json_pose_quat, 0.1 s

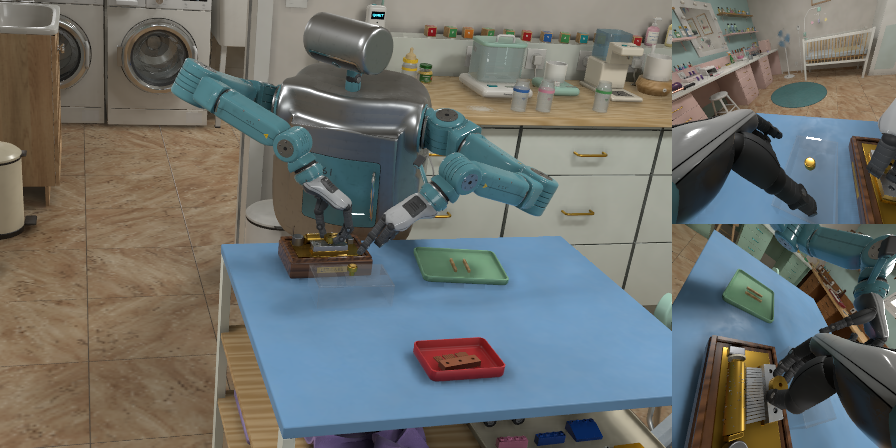R 473 53 890, 0 0 -100, 16 99 0, 19, tips 17 28 124, 24 61 125, 6 63 124. L 577 173 939, -19 -47 -86, -92 39 0, 68, tips 15 9 124, 15 -103 125, 6 -44 74. Base. Camera 2238 412 1680, -90 -18 -39, -23 97 9
{"right": {"position": [0.473, 0.053, 0.890], "rotation": [0.001, -0.082, -0.997, 0.000], "gripper": 0.019, "thumb": [0.017, 0.028, 0.124], "index": [0.024, 0.061, 0.125], "middle": [0.006, 0.063, 0.124]}, "left": {"position": [0.577, 0.173, 0.939], "rotation": [0.217, 0.532, -0.805, 0.146], "gripper": 0.068, "thumb": [0.015, 0.009, 0.124], "index": [0.015, -0.103, 0.125], "middle": [0.006, -0.044, 0.074]}, "base": [0.000, 0.000, 0.000]}

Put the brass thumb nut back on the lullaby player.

{"right": {"position": [0.475, 0.053, 0.889], "rotation": [0.000, -0.209, -0.978, 0.000], "gripper": 0.004, "thumb": [0.016, 0.044, 0.120], "index": [0.022, 0.055, 0.123], "middle": [0.006, 0.055, 0.121]}, "left": {"position": [0.577, 0.173, 0.938], "index": [0.015, -0.103, 0.124]}}
